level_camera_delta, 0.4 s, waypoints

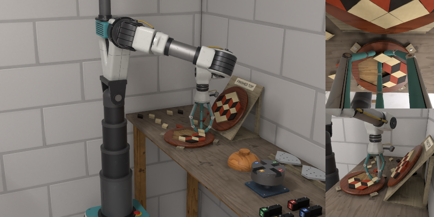R 192 761 2051, 0 100 1, -7 1 -100, 33, tips 0 -22 200, 20 11 199, -21 12 200. Base. Camera 1596, 0 30 95, 100 0 0

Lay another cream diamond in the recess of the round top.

R501506498500500500485t500500500i494499499m507499498 B500500500
